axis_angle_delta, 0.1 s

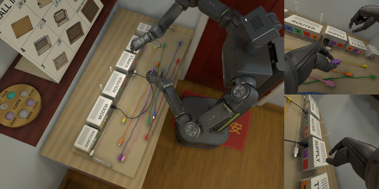R 635 -152 167, 35 -7 -94, 78 57 25, 3, tips 13 28 104, 13 51 105, 5 37 62, -8 33 55, -18 33 50. L 510 -49 106, -10 -83 -54, -96 -5 27, 2, tips 12 -28 104, 13 -49 105, 6 -38 53, -8 -36 47, -19 -35 43. Base. Camera 548 707 1397, 1 -41 -91, -100 -8 3

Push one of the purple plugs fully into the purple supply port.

right position: 2.4 -0.4 -1.8; rotation: -0.70 -0.71 0.00 0.6; gripper: 0.3; thumb: 0.0 0.0 0.0; index: 0.0 0.0 0.0; middle: 0.0 0.0 -0.1; ring: 0.0 0.0 0.0; little: 0.1 0.0 0.0
left position: 1.7 -0.7 -0.2; rotation: -0.26 0.55 0.79 12.6; gripper: 0.0; thumb: 0.3 -2.4 -1.1; index: 0.5 2.5 -1.3; middle: 0.0 0.0 -0.1; ring: 0.0 0.0 0.0; little: 0.0 0.0 0.0
base: 0.0 0.0 0.0
